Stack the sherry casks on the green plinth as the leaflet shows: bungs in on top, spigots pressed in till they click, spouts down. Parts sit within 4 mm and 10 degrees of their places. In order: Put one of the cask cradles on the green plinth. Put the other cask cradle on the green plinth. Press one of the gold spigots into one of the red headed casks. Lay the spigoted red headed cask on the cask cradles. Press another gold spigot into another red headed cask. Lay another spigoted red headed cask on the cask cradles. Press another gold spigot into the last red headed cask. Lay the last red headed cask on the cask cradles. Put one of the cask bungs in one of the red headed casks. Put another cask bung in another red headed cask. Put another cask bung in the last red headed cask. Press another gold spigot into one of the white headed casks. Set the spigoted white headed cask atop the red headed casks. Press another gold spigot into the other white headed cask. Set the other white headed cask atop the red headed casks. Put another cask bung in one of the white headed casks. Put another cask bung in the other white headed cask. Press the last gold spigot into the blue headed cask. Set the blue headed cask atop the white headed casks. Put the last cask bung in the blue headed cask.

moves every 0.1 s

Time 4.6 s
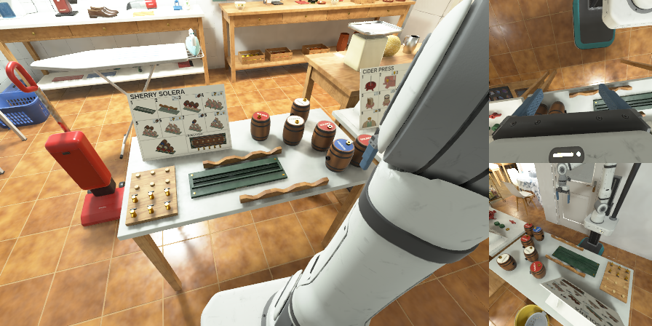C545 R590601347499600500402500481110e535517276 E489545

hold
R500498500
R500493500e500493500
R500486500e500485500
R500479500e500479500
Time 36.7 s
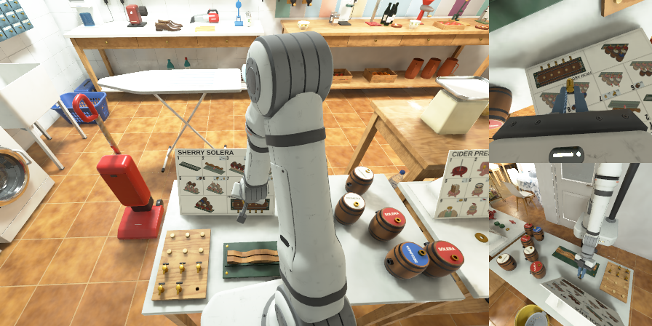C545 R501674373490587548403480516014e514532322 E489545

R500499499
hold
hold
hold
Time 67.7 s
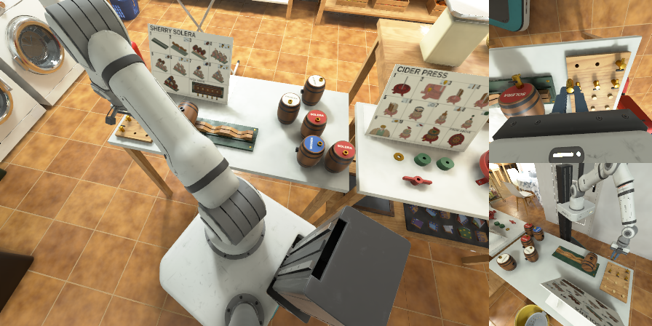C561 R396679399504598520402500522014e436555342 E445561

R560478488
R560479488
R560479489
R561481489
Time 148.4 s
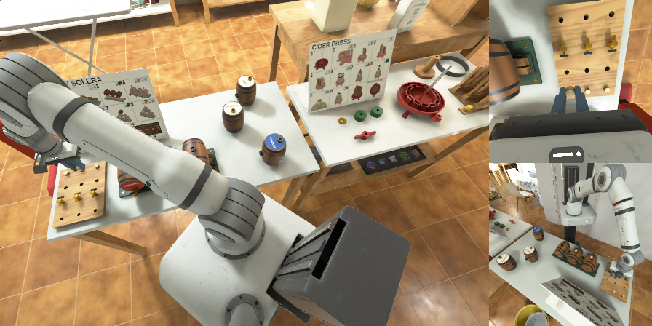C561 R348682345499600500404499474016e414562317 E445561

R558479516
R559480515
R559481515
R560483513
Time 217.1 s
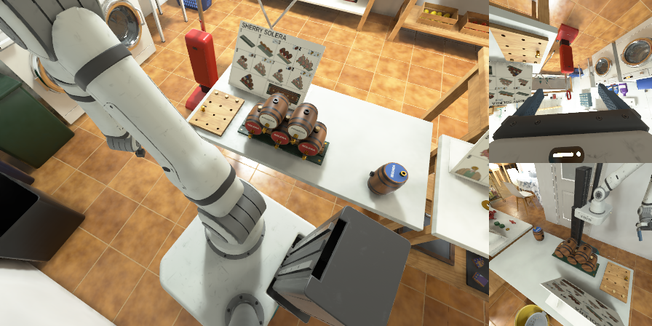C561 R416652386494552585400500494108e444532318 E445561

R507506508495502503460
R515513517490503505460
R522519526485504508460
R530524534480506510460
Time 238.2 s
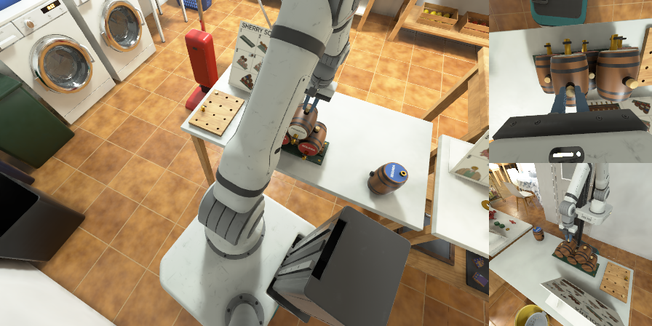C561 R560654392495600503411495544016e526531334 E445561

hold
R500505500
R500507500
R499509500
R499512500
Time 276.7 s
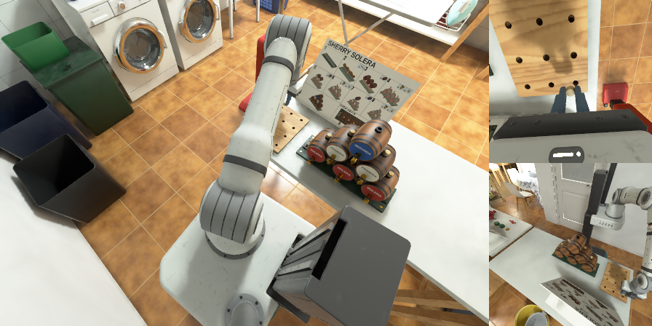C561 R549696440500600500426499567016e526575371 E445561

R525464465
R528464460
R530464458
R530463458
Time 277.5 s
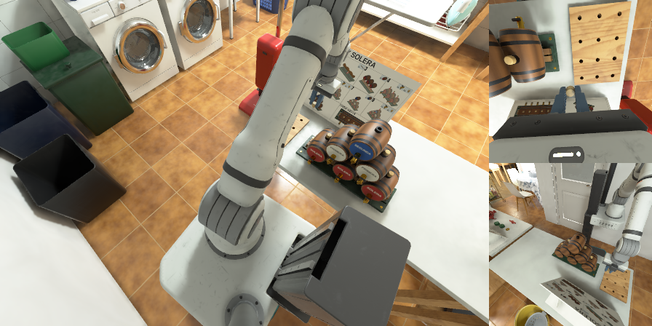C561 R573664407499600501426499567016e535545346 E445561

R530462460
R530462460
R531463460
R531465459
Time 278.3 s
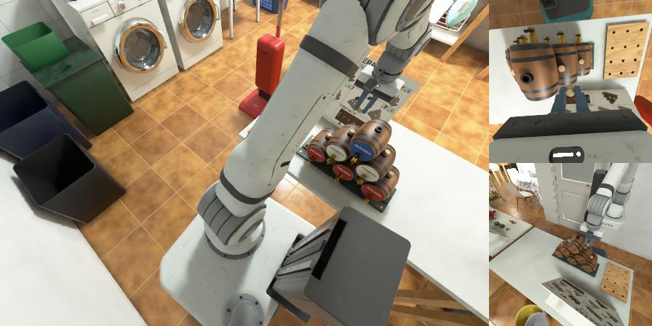C561 R599635373499600501426499567016e537529320 E445561

R527479459
R522484465
R515491475
R509495485
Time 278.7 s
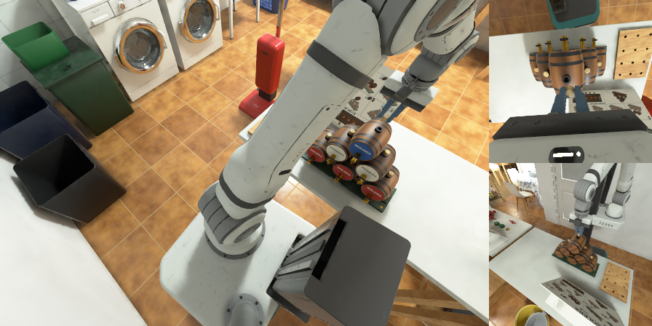C561 R608629358499600501426499567016e539527313 E445561

R504498494
hold
hold
hold
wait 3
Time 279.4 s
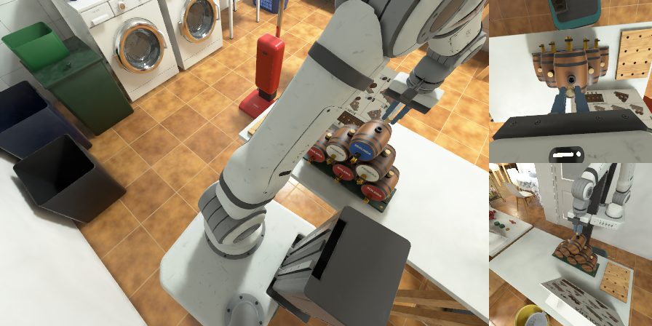C561 R609628357500600500426499567016e539527312 E445561

R499503499
R497506499
R496510498
R495513498
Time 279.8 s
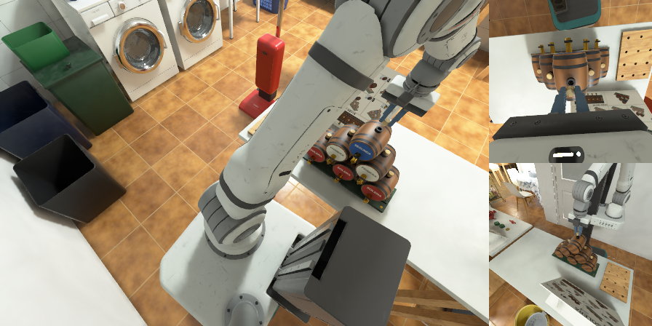C561 R608631356500600500426499567016e539527312 E445561

R496514498
R498512500
R499508500
R499505500
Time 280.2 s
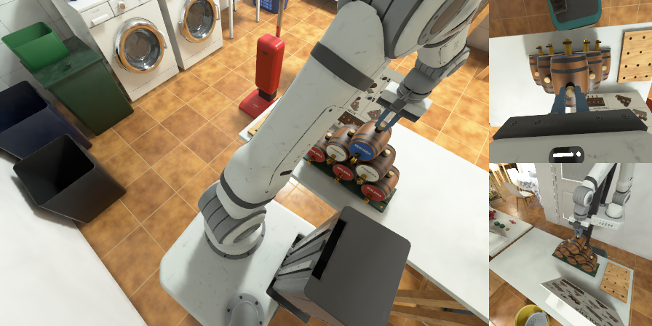C561 R607636356500600500426499567016e540527313 E445561

R500502500
hold
hold
hold
R500501500
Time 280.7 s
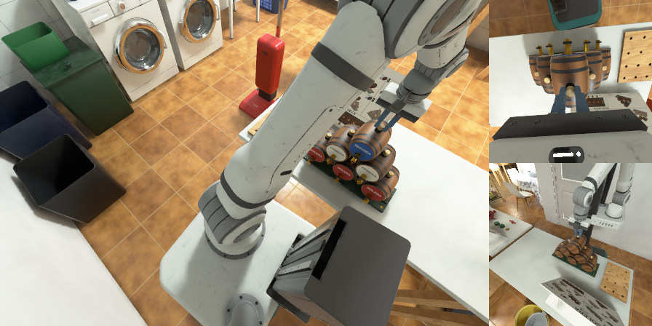C561 R607636356500600500426499567016e540528313 E445561

R500502500
R500505500
R499507500
R499509500
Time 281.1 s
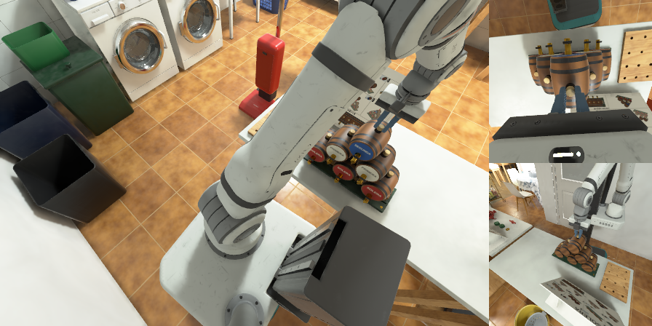C561 R607637356500600501426499567016e541528314 E445561

R499512500
R500513500
R499514500
R499514500500501501500
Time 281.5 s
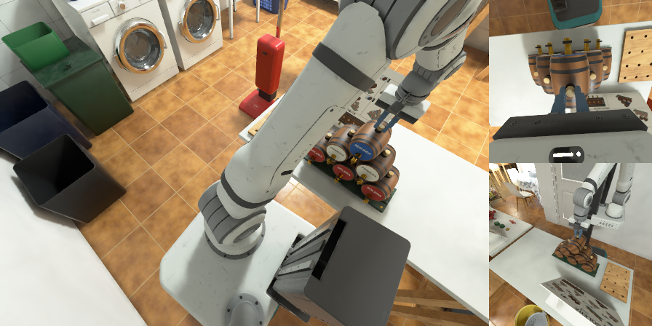C561 R608637356500600501426499567016e541528314 E445561

hold
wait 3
R499512500
R499510500
R499507500
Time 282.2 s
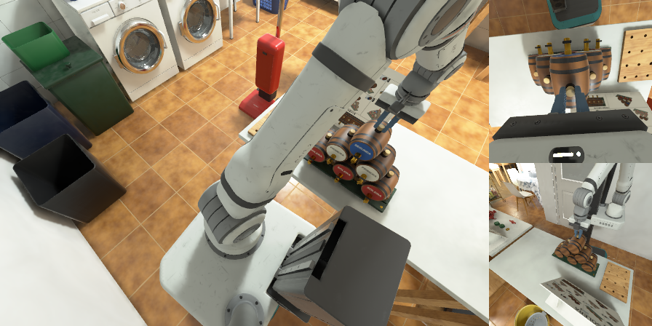C561 R607637356500600501426499567016e541528313 E445561

R499504500
R499502500
R499501500
hold
R500501500500500500512
hold
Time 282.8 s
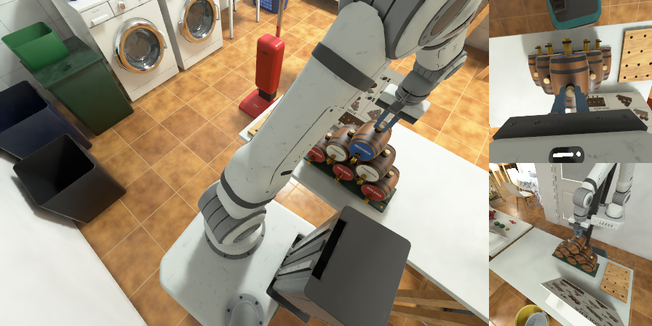C561 R607637356500600501426499568016e540528313 E445561

hold
hold
hold
hold
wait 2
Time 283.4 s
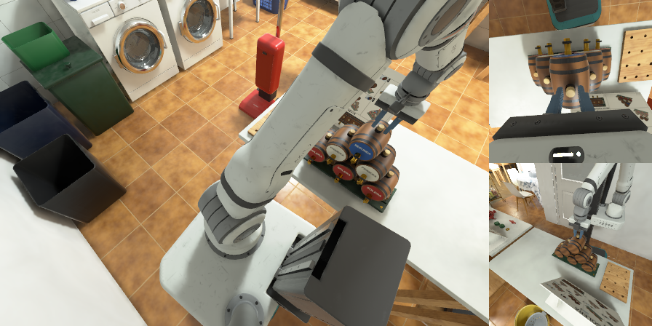C561 R607637356500600501426499568028e541528313 E445561

R500497500
R499492500
R497483497
R494474494500500500540
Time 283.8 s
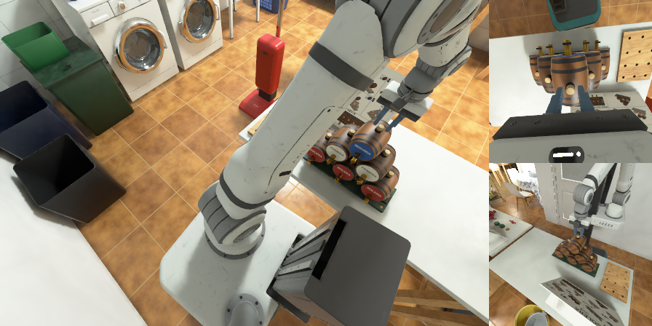C561 R606633355500600501426499568028e539527312 E445561

R489463487500500500540
R484458482500500500540
R481460479500500500540
R481467480499500500540
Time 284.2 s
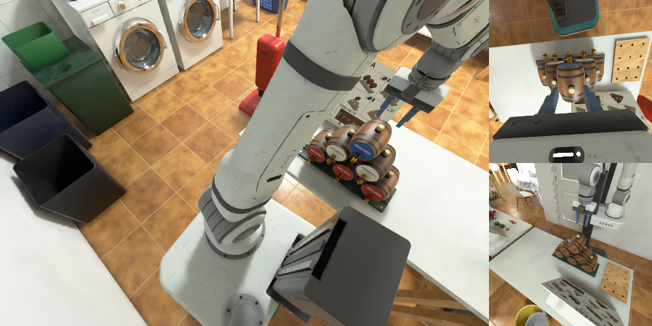C561 R601618349500600501426499568047e529520305 E445561

R486477486499500501540
R492487491500500501540
R497495496500500501540
R499498499500500500536
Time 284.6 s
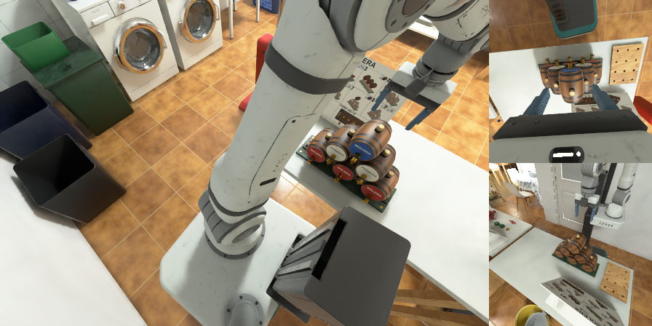C561 R597612345499600501426499568088e523517300 E445561

hold
hold
hold
hold
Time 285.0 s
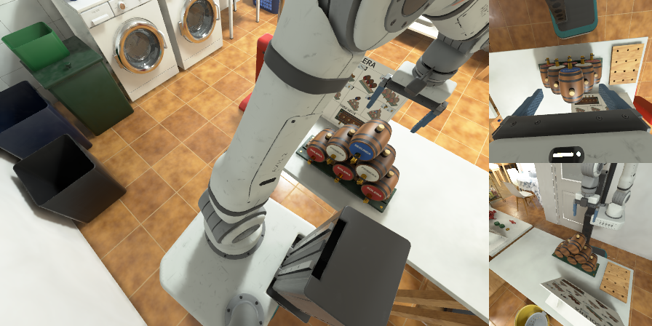C561 R597612345500600501426499568110e523517300 E445561

hold
hold
hold
hold
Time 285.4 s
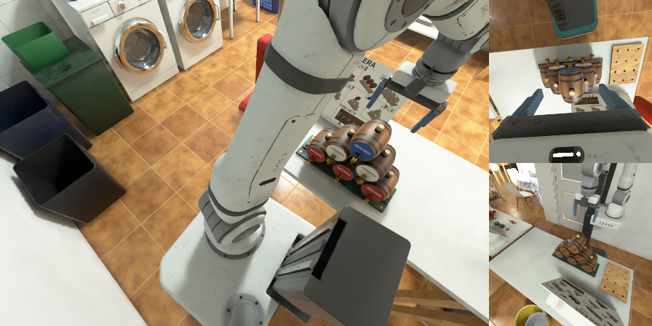C561 R597612345500600501426499568110e523517300 E445561

hold
hold
hold
hold
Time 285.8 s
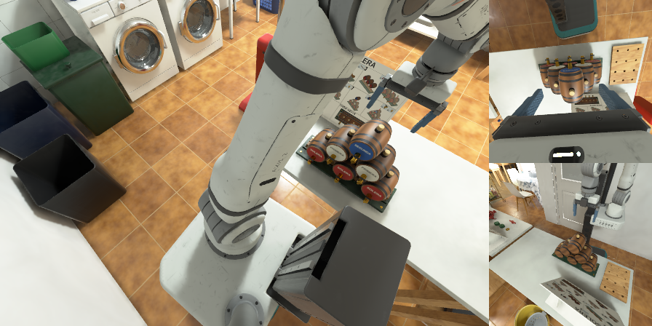C561 R597612345500600501426499568110e523517300 E445561

done
